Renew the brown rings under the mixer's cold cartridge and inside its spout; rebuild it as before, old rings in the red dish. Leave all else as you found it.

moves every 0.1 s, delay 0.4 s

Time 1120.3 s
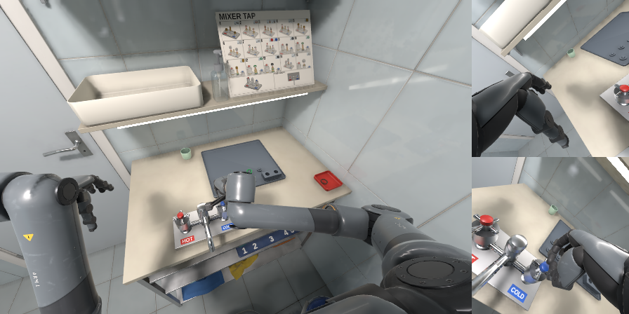C542 R490636340500600500460500592000t515542606i524548607m506545564r486543557e587599296 L408603312500600499526499403096t517513622i529394623m506393625r482393621e430624239

Rt504508496i500493495m500499500r500500499
Rt503506497i500495496m500500497r500501498
Rt502501499i500499499r500501498
Rt501499500i500501500m500501499
Rm500500501r500500501
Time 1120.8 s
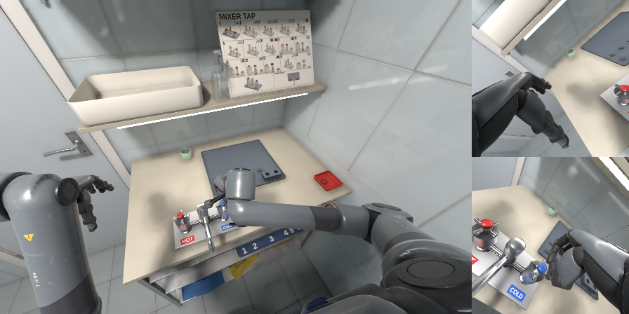C542 R490634340500600500460500592000t516542606i524549608m506544566r487542558e587599297 L408603312500600499526499403096t517513622i529394623m506393625r482393621e430624238

Rt500496503i500504503m500499505
Rt498482513i502523516m500500524r500499502
Rt495463517i504543518m500523551r500499504
Rt501458511i504548508m500548552r500498507
Rt504467502i503530498m500555533r500498507
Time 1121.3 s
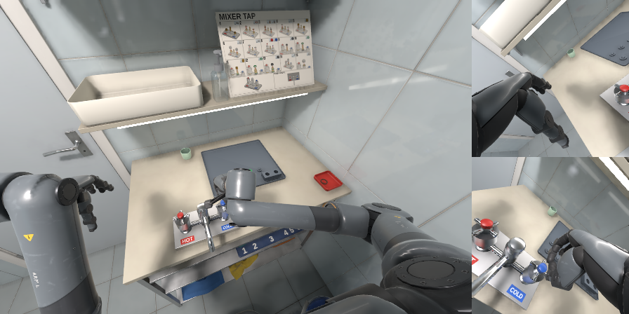C542 R490634340500600500460500592000t516540607i524551608m506544564r486543557e587599297 L408604312500600499526499403096t517513622i529394623m506393625r482393621e430624238

Rt504481498i501514496r500499505
Rm500518500
Rt500495499m500511500
Rt500499500i500501500
